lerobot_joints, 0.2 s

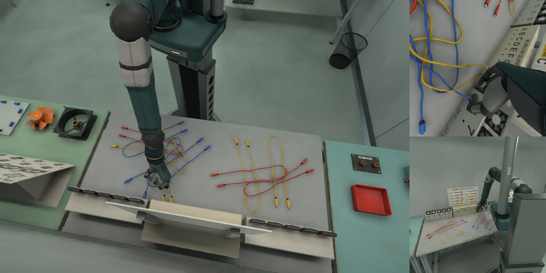R joints -26 65 96 -17 -79, 607 233 76, 60 -37 -71, 8 91 -40, 14, tips 17 26 107, 18 68 108, 7 43 74. Torso joints 867. Base. Camera 683 533 943, -38 -22 -90, -48 88 -1
{"j1.pos": -26.0, "j2.pos": 64.8, "j3.pos": 96.2, "j4.pos": -17.0, "j5.pos": -79.0, "grip.pos": 15, "thumb_x.pos": 17.5, "thumb_y.pos": 26.2, "thumb_z.pos": 106.7, "index_x.pos": 17.6, "index_y.pos": 67.6, "index_z.pos": 108.1, "middle_x.pos": 6.6, "middle_y.pos": 43.1, "middle_z.pos": 74.0, "t1.pos": 867.3, "forward.pos": 0.0, "left.pos": 0.0, "turn_left.pos": 0.0}

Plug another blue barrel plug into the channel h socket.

{"j1.pos": -19.7, "j2.pos": 66.9, "j3.pos": 100.2, "j4.pos": -30.1, "j5.pos": -69.1, "grip.pos": 15, "thumb_x.pos": 17.5, "thumb_y.pos": 25.8, "thumb_z.pos": 106.7, "index_x.pos": 17.6, "index_y.pos": 67.7, "index_z.pos": 108.1, "middle_x.pos": 6.6, "middle_y.pos": 43.0, "middle_z.pos": 73.5, "t1.pos": 867.3, "forward.pos": 0.0, "left.pos": 0.0, "turn_left.pos": 0.0}
